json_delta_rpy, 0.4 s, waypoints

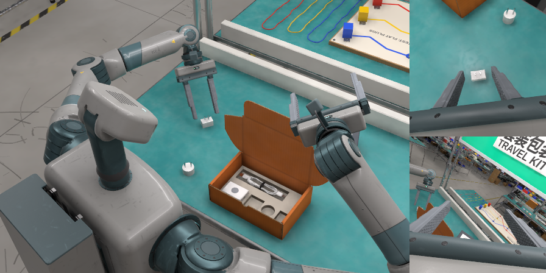R 530 -152 485, 72 67 -19, 69 -63 37, 128. L 602 347 51, -24 -54 -81, -91 41 0, 64. Base. Camera -292 -707 1317, 45 54 -71, 73 -68 -5

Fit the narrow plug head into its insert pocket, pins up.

{"right": {"position": {"x": 0.2, "y": 0.0, "z": -0.1}, "rotation": {"roll": 0.0, "pitch": -0.1, "yaw": 0.0}}, "left": {"position": {"x": -4.3, "y": -8.4, "z": -18.6}, "rotation": {"roll": -0.1, "pitch": 0.0, "yaw": 0.0}}}
